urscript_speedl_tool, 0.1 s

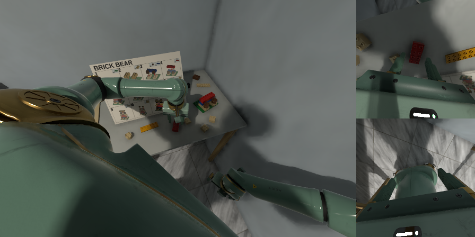R 205 679 62, 0 100 0, 77 0 -64, 110. L -10 502 341, 0 100 0, -99 0 12, 52. Base. Head 40 54. Camera 1314, 0 81 58, 100 0 0

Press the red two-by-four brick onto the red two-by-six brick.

speedl(in_tool([0.000, 0.000, 0.000, 0.00, 0.00, 0.00]), a=5) # right
rq_move(0) # right
speedl(in_tool([0.000, 0.000, 0.000, 0.01, -0.03, 0.03]), a=5) # left
rq_move(135) # left
set_base([0.000, 0.000, 0.00])
set_head([0.00, 0.00])
